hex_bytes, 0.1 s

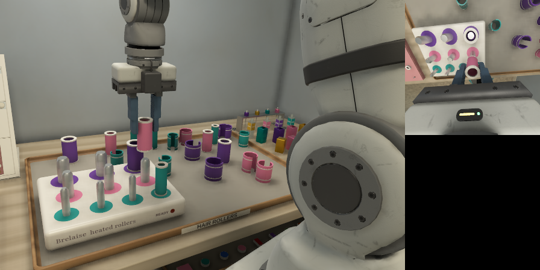R -101 204 575, 0 100 1, 87 -1 50, 31. Camera 376, 2 35 94, 100 -7 0

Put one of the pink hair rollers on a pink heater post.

7FE7FF80E800800800C98
